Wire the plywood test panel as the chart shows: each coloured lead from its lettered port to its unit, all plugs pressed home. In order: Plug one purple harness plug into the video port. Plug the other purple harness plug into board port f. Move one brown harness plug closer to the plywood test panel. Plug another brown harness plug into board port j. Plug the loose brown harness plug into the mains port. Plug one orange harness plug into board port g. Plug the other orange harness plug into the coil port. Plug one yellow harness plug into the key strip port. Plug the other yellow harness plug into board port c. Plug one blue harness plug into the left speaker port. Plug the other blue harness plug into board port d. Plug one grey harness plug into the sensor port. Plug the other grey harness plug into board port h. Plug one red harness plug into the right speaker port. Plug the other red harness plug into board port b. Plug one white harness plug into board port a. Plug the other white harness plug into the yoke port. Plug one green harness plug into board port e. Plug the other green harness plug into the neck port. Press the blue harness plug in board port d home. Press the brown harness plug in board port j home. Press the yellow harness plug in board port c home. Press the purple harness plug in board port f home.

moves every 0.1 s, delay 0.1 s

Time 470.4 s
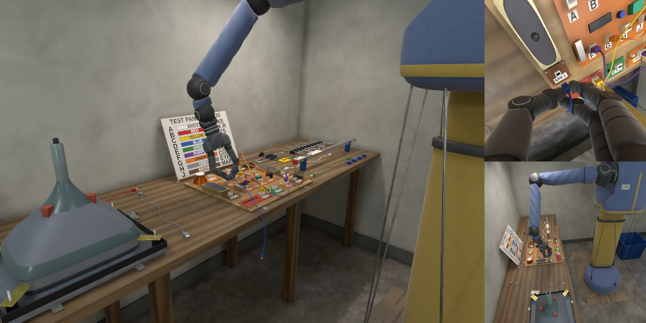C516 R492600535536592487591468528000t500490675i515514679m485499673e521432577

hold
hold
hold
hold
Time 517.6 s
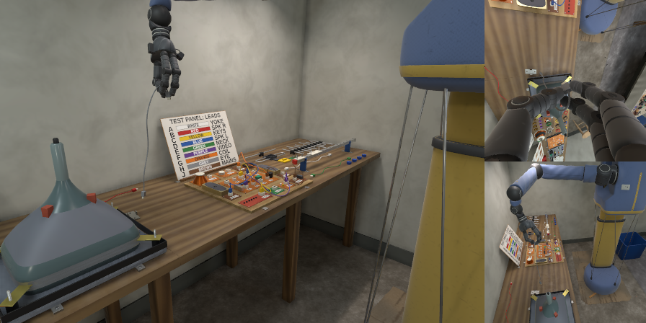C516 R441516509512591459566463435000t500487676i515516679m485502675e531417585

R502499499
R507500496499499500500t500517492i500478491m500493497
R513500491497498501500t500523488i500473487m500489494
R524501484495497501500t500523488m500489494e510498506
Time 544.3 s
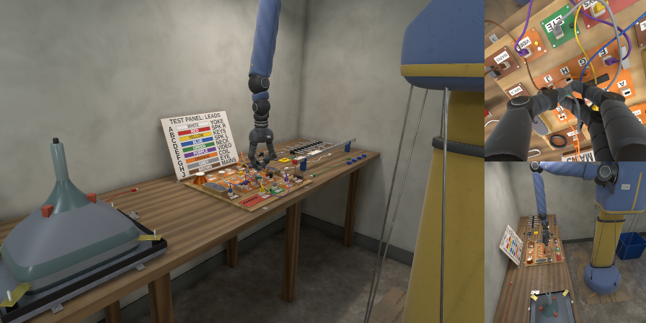C516 R527604577501600505403503475000t500490674i515518679m485499673e536410588

R502519499
R501512500
R500505500
hold
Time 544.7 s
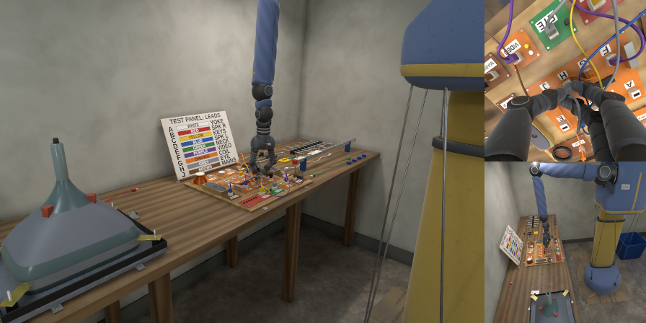C516 R528610577499600504402500480000t500490674i515518679m485499673e534415587

hold
hold
R501502500
R501504500
R500504500
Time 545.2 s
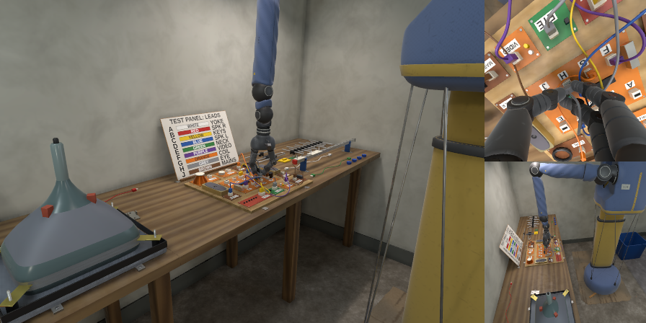C516 R528611577499600504402500480000t500490674i515518679m485499673e534416587

R501500500
hold
hold
hold
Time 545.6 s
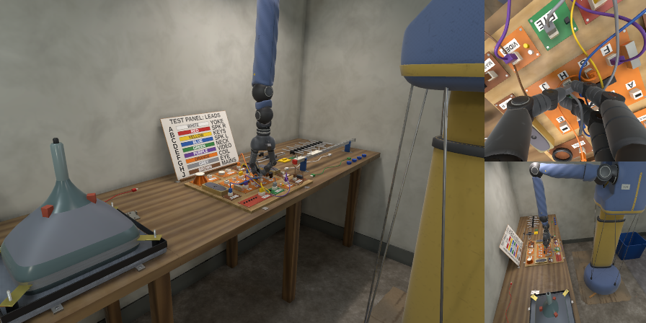C516 R528611577499600504402500480000t500490674i515518679m485499673e534416587

R500500500
hold
hold
R501502500
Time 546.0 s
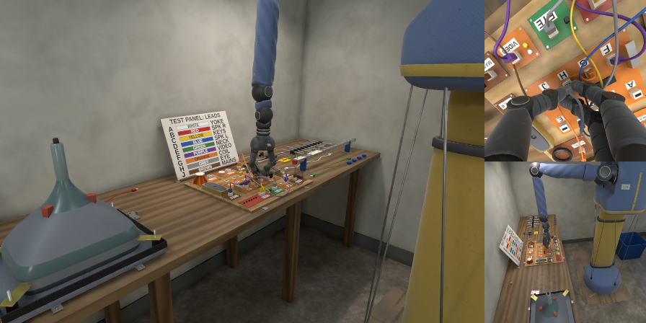C516 R528611577499600504402500480000t500490674i515518679m485499673e534416587

R501504500
R501505500
R501507501
R501508501
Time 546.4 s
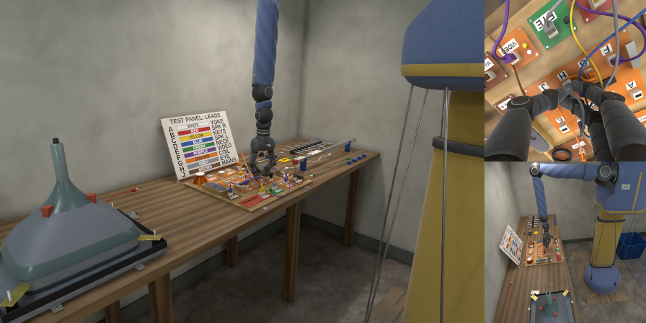C516 R527612577499600503402499480000t500491673i515518679m485499673e533416587

R501509501500501500500
R501510501
R501510501
R501507501
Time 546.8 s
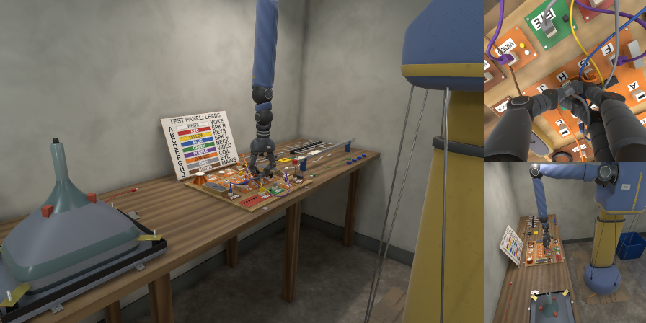C516 R527614577499600503402499480000t500491673i515518679m485499673e532418586

hold
hold
hold
hold
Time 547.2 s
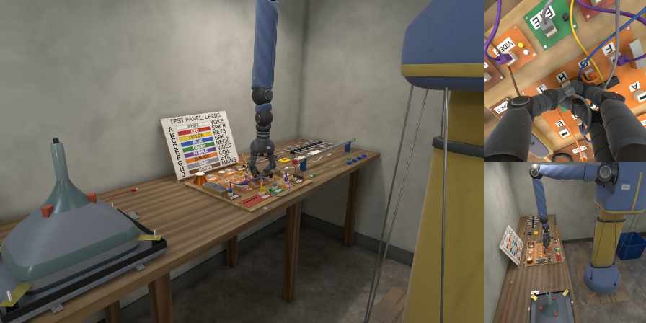C516 R527614577499600503402499480000t500491673i515517679m485499673e532419586

R503503502497499503500
R504503503493499507500
R504503504491499509500
R504504504491499509500
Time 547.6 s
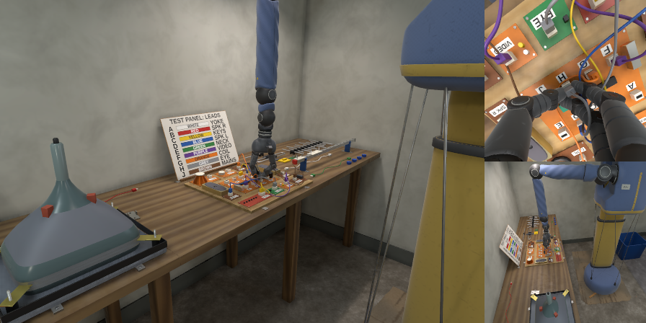C516 R528614578491599495403490479000t500491673i515519679m485499673e532419586

R503503503494499506500
hold
hold
hold
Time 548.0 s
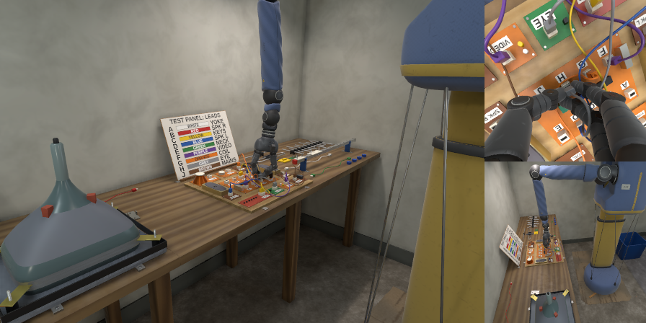C516 R528614578486598489403484479000t500491673i515519679m485499673e532420586

R502503500502496502500
R502502500504494503500
R502502500503495502500
hold
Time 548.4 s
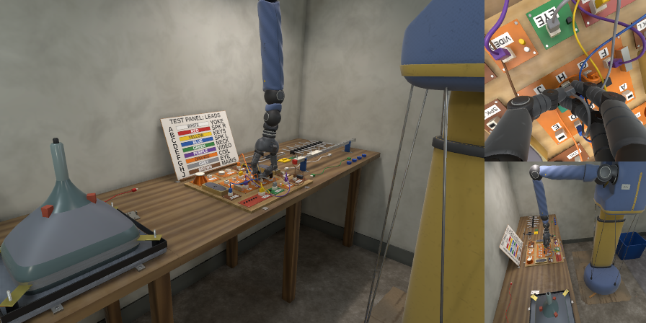C516 R528614578484598491405482473000t500491673i515519679m485499673e532420586

hold
R502504501
R502506501
R502507501
R502508501
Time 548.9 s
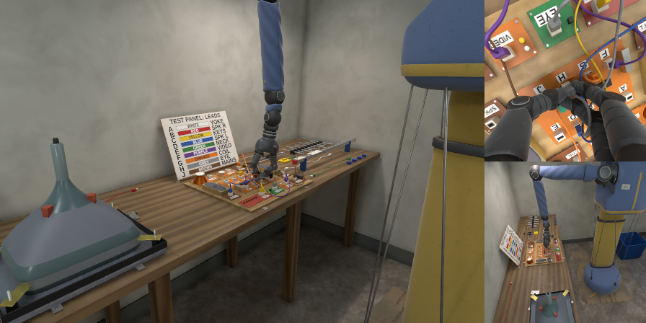C516 R528615578484598491405482473000t500491673i515519679m485499673e531421585

R502509501501500500500
R502509501
hold
hold
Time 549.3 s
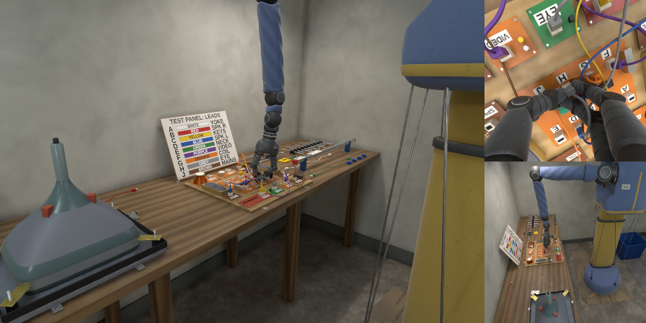C516 R528616578483598492406482473000t500491673i515519679m485499673e531422585

R501504501
R501503501t500519490m500491495
R500502501t500512494i500479492m500497498
R499502501t500499500i500490496m500509502
R498502500502500498500t500489503i500500499m500519505
R497501500503500497500t500488504i500501499m500521506
